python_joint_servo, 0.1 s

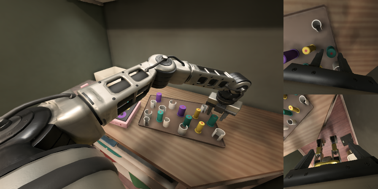R joints 123 41 -88 118 -57 98 -100, 317 -126 270, 0 0 -100, 0 -100 0, 110. L joints 98 4 -111 53 -82 68 47, 611 31 76, 25 -1 -97, -3 -100 0, 46. Torso joints 402. Base. Head 44 34. Camera 104 62 434, 60 58 -56, 70 -72 0
right.servo_j([2.143, 0.712, -1.540, 2.052, -0.994, 1.718, -1.751])
right.gripper.move(0.110)
left.servo_j([1.704, 0.063, -1.940, 0.918, -1.428, 1.192, 0.819])
left.gripper.move(0.046)
torso.move(0.402)
base.move(0.000, 0.000, 0.000)
head.move(0.771, 0.591)

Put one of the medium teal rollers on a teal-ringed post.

left.servo_j([1.665, 0.046, -1.948, 0.877, -1.441, 1.166, 0.802])
